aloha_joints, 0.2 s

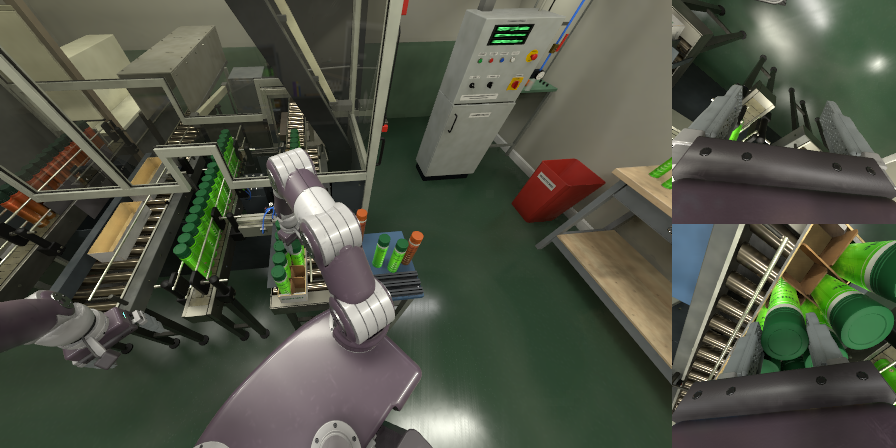R joints 14 45 24 89 1 23 -20, 457 -282 273, -1 1 -100, -9 100 1, 53. L joints 4 9 30 102 0 39 -4, 412 214 441, 0 0 -100, 0 100 0, 94. Torso joints 978. Base. Head -45 52. Camera -4 -53 1042, 43 -44 -79, -71 -71 0
[0.072, 0.164, 0.522, 1.776, 0.000, 0.680, -0.072, 1.00, 0.237, 0.786, 0.412, 1.553, 0.022, 0.399, -0.351, 0.56, 0.978, 0.000, 0.000, 0.000, -0.785, 0.907]

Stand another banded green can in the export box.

[0.072, 0.164, 0.521, 1.776, 0.000, 0.681, -0.072, 1.00, 0.238, 0.787, 0.412, 1.553, 0.022, 0.398, -0.352, 0.70, 0.978, 0.000, 0.000, 0.000, -0.784, 0.907]
